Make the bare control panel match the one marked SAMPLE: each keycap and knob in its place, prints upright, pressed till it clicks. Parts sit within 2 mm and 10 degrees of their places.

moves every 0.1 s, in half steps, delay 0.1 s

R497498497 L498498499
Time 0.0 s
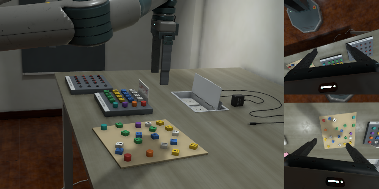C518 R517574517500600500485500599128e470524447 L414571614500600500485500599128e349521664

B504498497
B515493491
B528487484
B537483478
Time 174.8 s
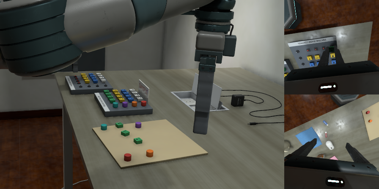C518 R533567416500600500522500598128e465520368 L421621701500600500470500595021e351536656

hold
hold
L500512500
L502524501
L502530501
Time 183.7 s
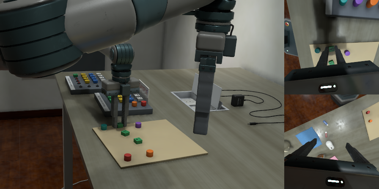C518 R533567416500600500522500598128e465520368 L486632556500600500587500549021e443560629

hold
L499496502
L499482502
L496466505501498498500
L489448522501486498500
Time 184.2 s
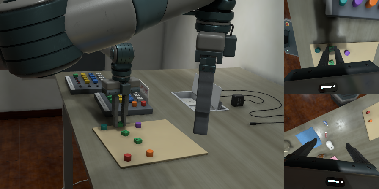C518 R533567416500600500522500598128e465520368 L486630556500600500587500549022e443559629

L477436545500468500500
L463434577500446500500
L450440605500428500500
L440450628499418502500
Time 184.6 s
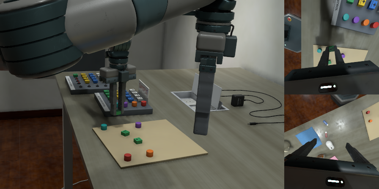C518 R533567416500600500522500598128e465520368 L481620567501600500571499570022e434554638

L435460638499414502500e368466581
L431468643499414502500e358464574
L432474646502414501500
L432478646502414501500
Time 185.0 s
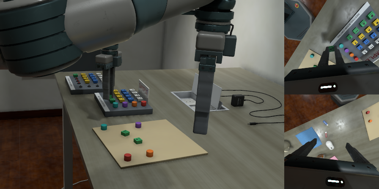C518 R533567416500600500522500598128e465520368 L470614590500600500529500596022e410548651

L431484648502412501500
L431486648502412501500
L431488648500412500500
L431490648500414500500
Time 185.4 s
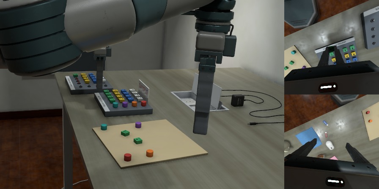C518 R533567416500600500522500598128e465520368 L459612615500600500478500598022e385543657

L431492648500414500500
L431494648503414500500e390478501
L432496649503414500500e400484498
L431500648502412501500
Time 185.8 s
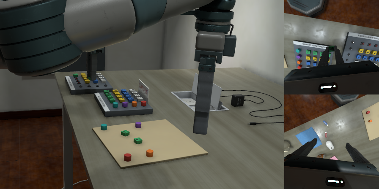C518 R533567416500600500522500598128e465520368 L448611641500600500433500575022e364539658

L431502648502412501500
L429504646502412501500
L431506648503414500500
L431510643503414500500
